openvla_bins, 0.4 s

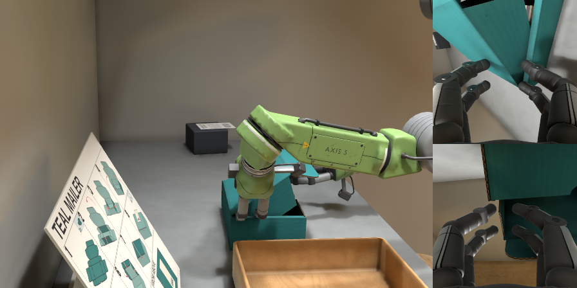R 167 59 1398, -99 13 1, 2 21 -98, 22, tips 19 -19 147, 18 19 147, -18 19 146, -18 -19 146. L 63 108 1202, -6 49 87, 3 87 -49, 42, tips 18 29 146, 18 -29 147, -18 -31 147, -18 30 147. Base. Camera 517, 2 -97 -26

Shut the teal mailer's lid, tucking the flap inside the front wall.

169 116 83 135 124 123 18 128 132 129 128 126 129 128 125 129 128 131 129 128 128 128 128 128 128 95 128 128 128 128 128 128 128 128 128 128 128 128 128 128 128
